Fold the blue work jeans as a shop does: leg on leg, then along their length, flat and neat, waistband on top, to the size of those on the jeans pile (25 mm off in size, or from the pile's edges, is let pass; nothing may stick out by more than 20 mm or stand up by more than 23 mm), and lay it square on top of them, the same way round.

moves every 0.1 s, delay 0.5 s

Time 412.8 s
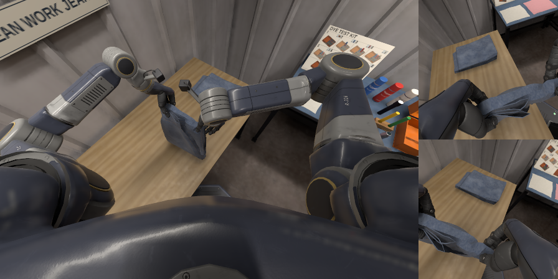C566 R493617314455589489551536578006t515533626i522553626m504555628r487548622l472549610e577561315 L460620332511589455457464418011t515472624i521445627m504446627r488453622l472412609e387581280 E500566

R508491502502494499500 L505490495502493499500
R508492503502493499500 L505490495502493499500
R508492503503493499500 L504490495502493499500
R508492503503494500500 L504491495502493499500
R508492503502493500500 L505492494502494500500
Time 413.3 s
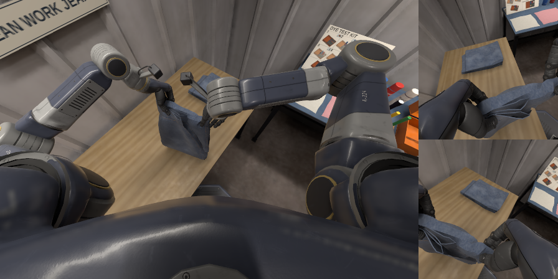C566 R497611316459591488542530586006t516533626i522553626m504554628r487548622l472549610e582555313 L462614330519590462467470411011t515472624i521445627m504446627r488453622l472412609e385579277 E500566

R508492503502493499500 L506491494502494500500
R509493502502493499500 L506491494502493499500
R508493502502493500500 L506492493502493499500
R508493502502493500500 L506492493502493500500
R509493502502493500500 L507492493502493500500e499494504
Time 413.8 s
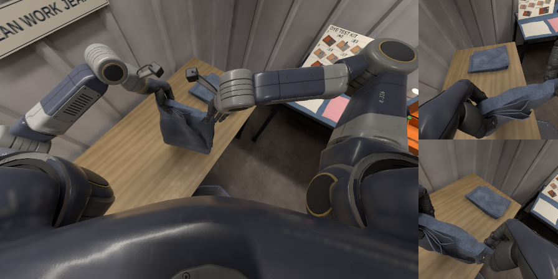C566 R501607318462592487530526592006t516533626i522553626m504554627r487548622l472549610e589553309 L465610328525592469478474406011t515472624i521445627m504446627r488453622l472412609e384579276 E500566

R509493503502494500500 L507492493502493499500
R509494503502494500500 L508493493502493500500
R509494502502493500500e512496489 L508493493502493500500
R508494502502493500500 L508493493501494500500
R508494502502493500500 L508494493501494500500
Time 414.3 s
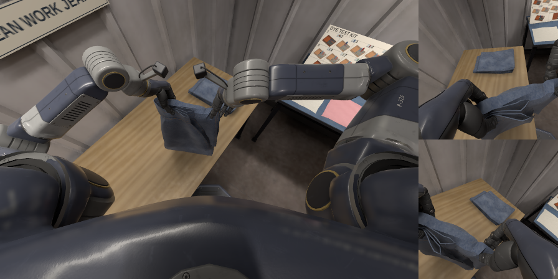C566 R505603321465592485518522596006t517533626i522553626m504554627r487548622l472549610e597552305 L468606326530592476491478403011t515472624i521445627m504446627r488453621l472412609e384578276 E500566

R509495502502493500500 L508494493502493500500
R509496502502493500500 L509494492502493500500
R508496501502493500500 L509495492501493500500
R508496501502494500500 L508495492501494500500
R507496501501495500500 L507495493502494500500
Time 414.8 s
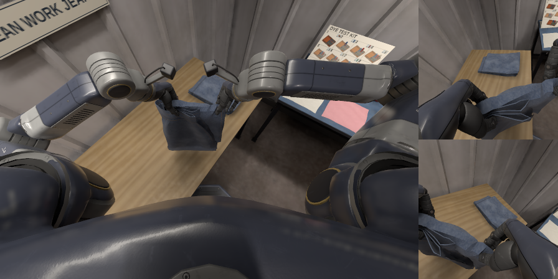C566 R510601323467593484505518598005t517533626i522553626m504554627r487547622l472549610e604551299 L472604323533593483504481402011t514472624i521445627m504446627r488453621l472412609e386576280 E500566

R505497501501495501500 L505496495501495500500
R504498501 L503497496500497500500
R502499499500499500500 L502498497
R500499498
hold
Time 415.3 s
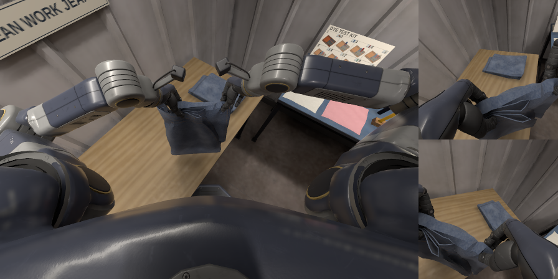C566 R514599324469594483493515599005t518533626i522553626m504554627r487547622l472549610e609552293 L477602320535593491516484403011t514472624i521445627m504446627r488453621l472412609e389574288 E500566

hold
hold
hold
R500499498
hold
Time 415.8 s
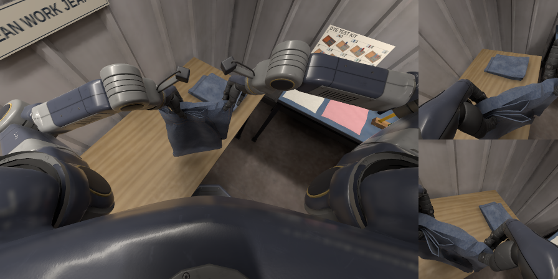C566 R515599325469594483490515598005t518533626i522553626m504554627r487547622l472549610e611553291 L478601319535593492519484403011t514472624i521445627m504446627r488453621l472412609e391574289 E500566

hold
R500499498
hold
hold
hold
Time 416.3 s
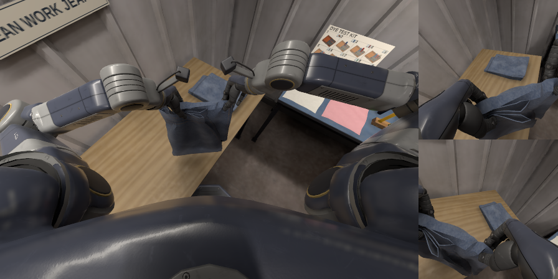C566 R515599325469594483490515598005t518533626i522553626m504554627r487547622l472549610e611553291 L478601319535593492519484403011t514472624i521445627m504446627r488453621l472412609e391574289 E500566

hold
hold
hold
hold
hold
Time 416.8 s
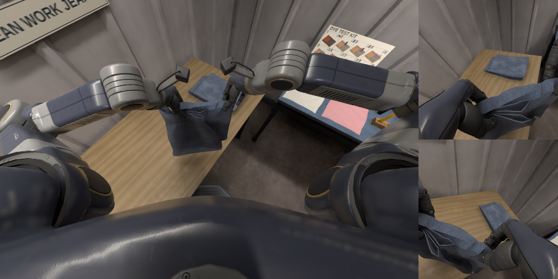C566 R515599325469594483490515598005t518533626i522553626m504554627r487547622l472549610e611553291 L478601319535593492519484403011t514472624i521445627m504446627r488453621l472412609e391574289 E500566

hold
hold
hold
hold
hold
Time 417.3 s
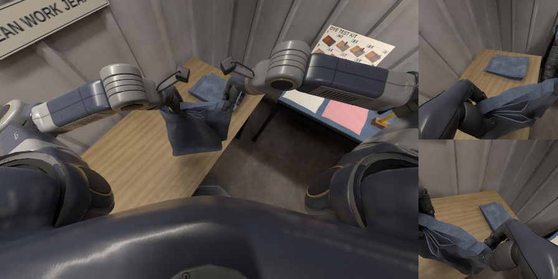C566 R515599325469594483490515598005t518533626i522553626m504554627r487547622l472549610e611553291 L478601319535593492519484403011t514472624i521445627m504446627r488453621l472412609e391574289 E500566

hold
hold
hold
hold
hold
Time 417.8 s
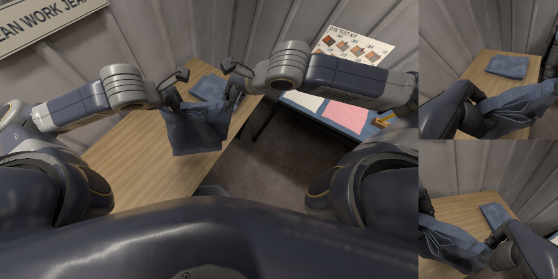C566 R515599325469594483490515598005t518533626i522553626m504554627r487547622l472549610e611553291 L478601319535593492519484403011t514472624i521445627m504446627r488453621l472412609e391574289 E500566

hold
hold
hold
hold
hold
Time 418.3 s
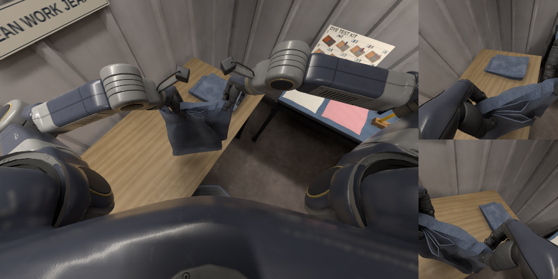C566 R515599325469594483490515598005t518533626i522553626m504554627r487547622l472549610e611553291 L478601319535593492519484403011t514472624i521445627m504446627r488453621l472412609e391574289 E500566

hold
hold
hold
hold
hold
B501498501
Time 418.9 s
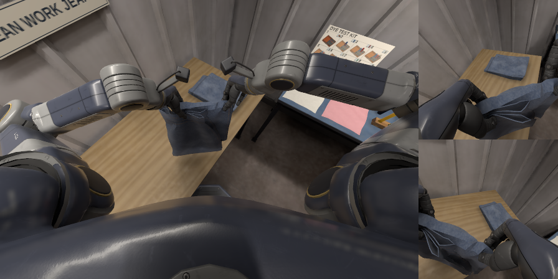C566 R515599325469594483490515598005t518533626i522553626m504554627r487547622l472549610e611553291 L478601319535593492519484403011t514472624i521445627m504446627r488453621l472412609e391574289 E500566

B502494505
B504488510
B507481515
B510475519
B512469523
B514464527
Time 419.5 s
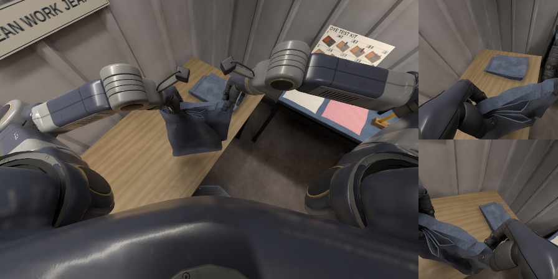C566 R515599325469594483490515598005t518533626i522553626m504554627r487547622l472549610e611553292 L478601319535593492519484403011t514472624i521445627m504446627r488453621l472412609e392574290 E500566

B516459532
B518454536
B520450539
B522447541
B523444544
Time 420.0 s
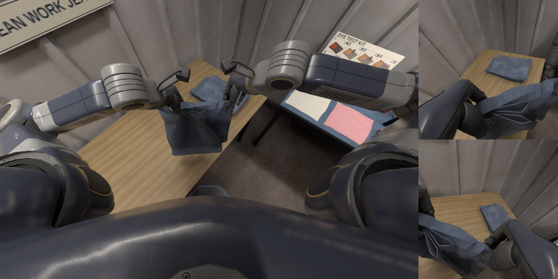C566 R515599325469594483490515598005t518533626i522553626m504553627r487547622l472549610e610553289 L478601319535593492519484403011t514472624i521445627m504446627r488453621l472412609e390574291 E500566

B524441546
B525439548
B526437549
B527436550
B527436550
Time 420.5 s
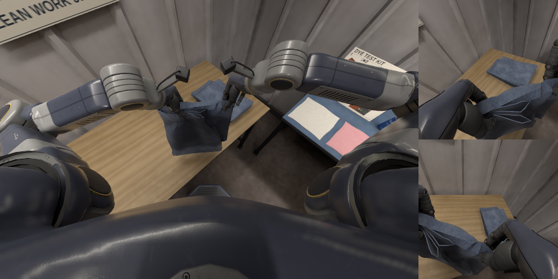C566 R515599325469594483490515598005t518533626i522553626m504553627r487547622l472549610e611553292 L478601320535593492519484403011t514472624i521445627m504446627r488453621l472412609e391574290 E500566

B526436550
B526437549
B526439548
B525441547
B523443545
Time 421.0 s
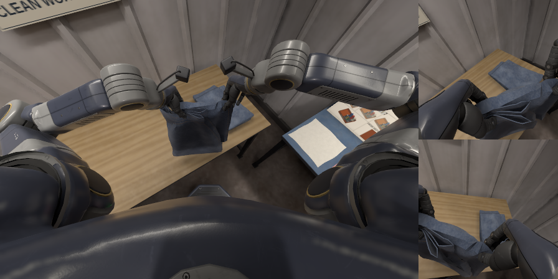C566 R515599325469594483490515598005t519533626i522553626m504553627r487547622l472549610e610553292 L478601319535593492519484403011t514472624i521445627m504446627r488453621l472412609e391574290 E500566

B522446542
B520449539
B518453536
B516458533
B515463529
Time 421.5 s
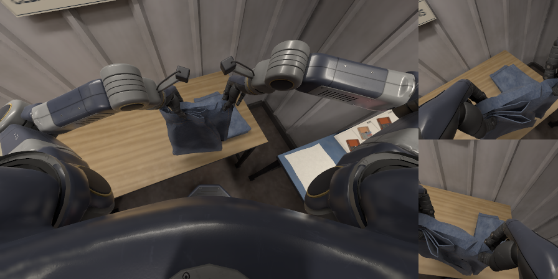C566 R515599325469594483490515598005t519533626i522553626m504553627r487547622l472549610e610553291 L478601319535593492519484403011t513472624i521445627m504446627r488453621l472412609e390574289 E500566

B513469524
B510474520
B507480516
B505486511
B503492506
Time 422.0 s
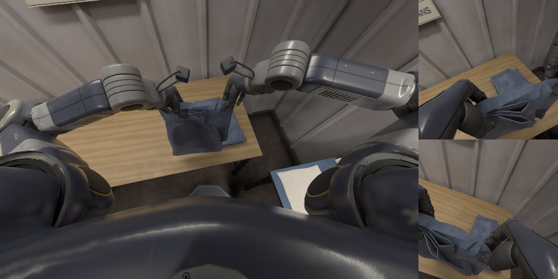C566 R514599325469594483490515598005t520533626i522553626m504553627r487547622l472549610e609553290 L477601319534594492519485403011t513472624i521445627m504446627r488453621l472412609e389574290 E500566

hold
hold
hold
hold
hold
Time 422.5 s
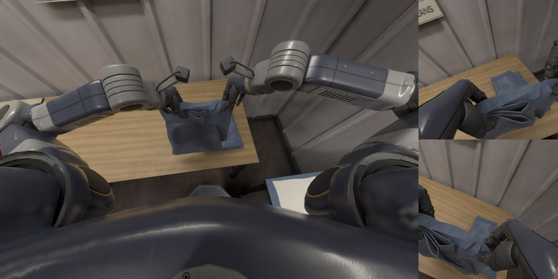C566 R514599324469594483490515598004t520533626i522553626m504552627r487547622l472549610e610553291 L477601319535593492519484403011t513472624i521445627m504446627r488453621l472412609e390574289 E500566

R501499499500499500500
hold
hold
R500499498
hold
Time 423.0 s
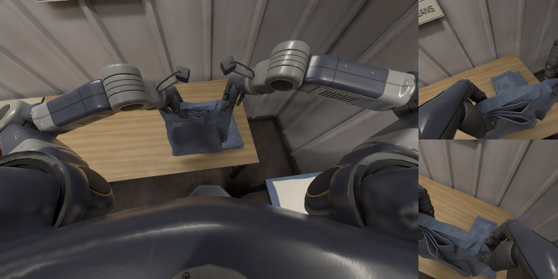C566 R515599325469594483490515598004t520533626i522553626m504552627r487547622l472549610e611553291 L478601319535593492519484403011t513472624i521445627m504446627r488453621l472412609e391574289 E500566

L500499498
hold
hold
L500498499
hold
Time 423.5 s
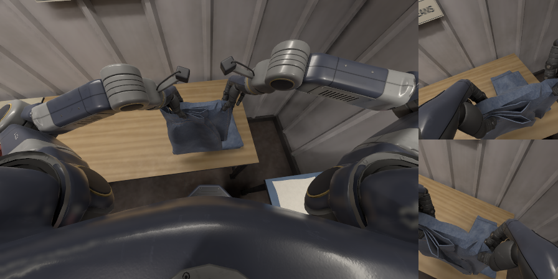C566 R515599325470594482489515598004t520533626i522553626m504552627r487547622l472549610e611553291 L478601319535593492519484403011t513472624i521445627m504446627r488453621l472412609e391574289 E500566

hold
hold
hold
hold
hold
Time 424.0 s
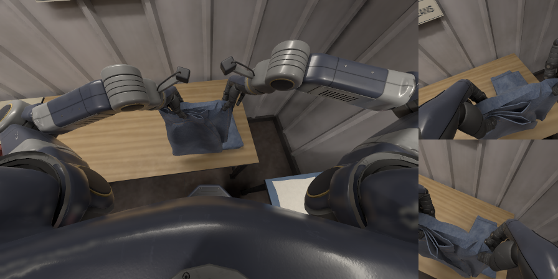C566 R515599325470594482489515598004t520533626i522553626m504552627r487547622l472549610e611553291 L478602319535593492519484403011t513472624i521445627m504446627r488453621l472412609e391574289 E500566

hold
hold
hold
hold
hold
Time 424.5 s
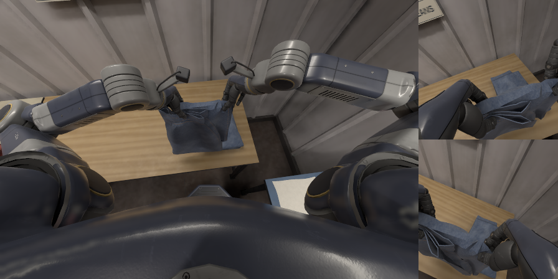C566 R515599325470594482489515598004t520533626i522553626m504552627r487547622l472549610e611553291 L478602319535593492519484403011t513472624i521445627m504446627r488453621l472412609e391574289 E500566

hold
hold
hold
hold
hold
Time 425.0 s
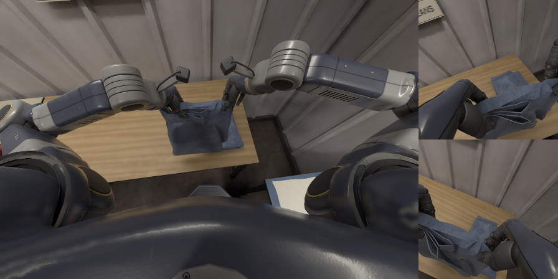C566 R515599325470594482489515598004t520533626i522553626m504552627r487547622l472549610e611553291 L478602319535593492519484403011t513472624i521445627m504446627r488453621l472412609e391574289 E500566

hold
hold
hold
hold
hold
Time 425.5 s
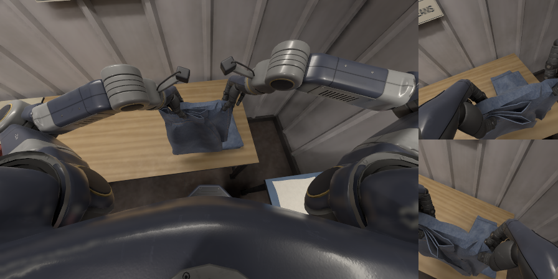C566 R515599325470594482489515598004t520533626i522553626m504552627r487547622l472549610e611553291 L478602319535593492519484403011t513472624i521445627m504446627r488453621l472412609e391574289 E500566

hold
hold
hold
hold
hold
hold
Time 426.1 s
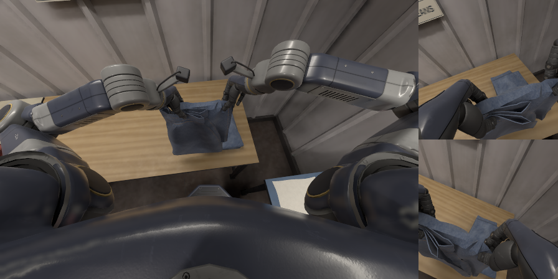C566 R515599325470594482489515598004t520533626i522553626m504552627r487547622l472549610e611553291 L478602319535593492519484403011t513472624i521445627m504446627r488453621l472412609e391574289 E500566

hold
hold
hold
R502499498 L503498498
R506499498 L506498498
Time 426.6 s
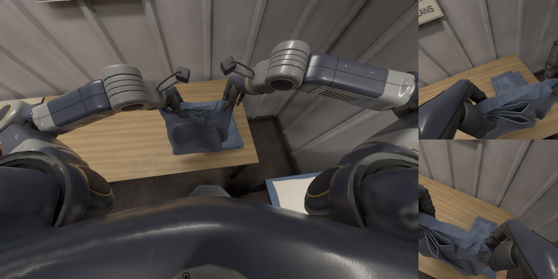C566 R515599325470594482489515598004t520533626i522553626m504552627r487547622l472549610e611553291 L478602319535593492519484403011t513472624i521445627m504446627r488453621l472412609e391574289 E500566

R510499498500501500500 L509499499500501500500
R513499498 L512499499
R515499498500501500500 L514499499
R516499498 L515499500501501500500
R516499498500501500500 L516499499
R516499498500501500500e510500484 L515499499
R515499499 L515499500500500500500
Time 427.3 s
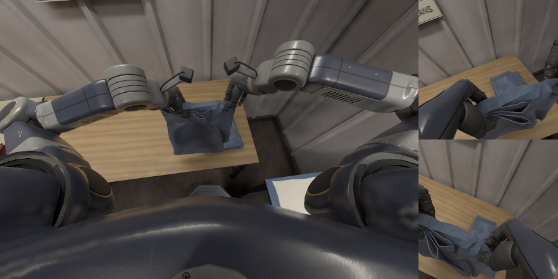C566 R518599324469594483490515598004t520533626i522553626m504552627r487547622l472549610e614554288 L481602319535593491518484403011t513472624i521445627m504446627r488453621l472412609e394574293 E500566

R515499499 L515500499e515495513
R516499499 L515500499e514494512
R516499498 L515500499
R515500498 L515499499
R515500499 L515499499
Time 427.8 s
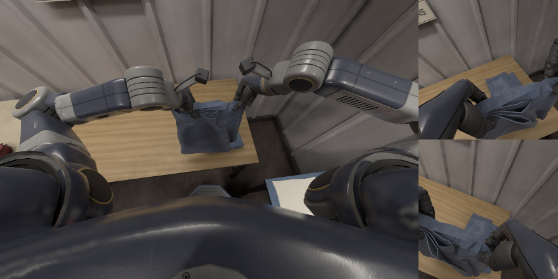C566 R527599324469594483492515599004t520533626i522553626m504552627r487547622l472549610e619555278 L490602320534594491517485403011t513472624i521445627m504446627r488453621l472412609e402573301 E500566

R515500499 L515500499
R515500499500501500500 L514500499
R515500499 L514500499
R515501499e504500485 L514501499
R514503499e503502486 L513503498
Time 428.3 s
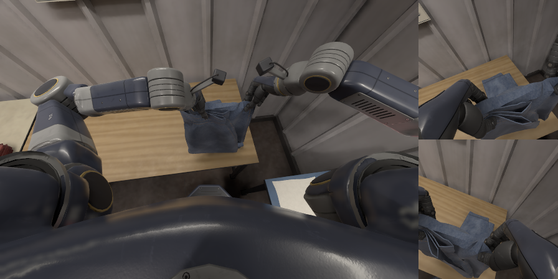C566 R535599324469594483492515599004t520533626i522553626m504552627r487547622l472549610e623558269 L498603320534594491517485403011t513472624i521445627m504446627r488453622l472412609e411572308 E500566

R512505498e503505487 L512505497
R507507498 L508508497
R503509498 L503509498
R501508498 L500507499e498500500
R499506498 L498505498e497498500
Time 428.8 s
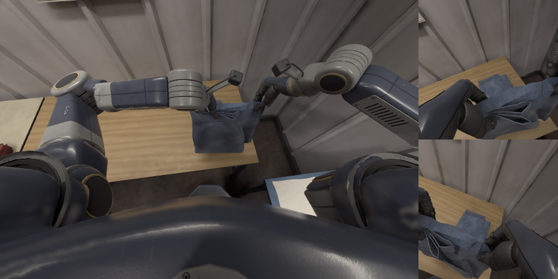C566 R545601325469593483493515599004t520533626i522553626m504552627r487547622l472549610e625560259 L508606320534594491517485403011t513472624i521445627m504446627r488453622l472412609e420572312 E500566

L498501498e500502499
L499499498e499501500
Le500499500
hold
R499499499
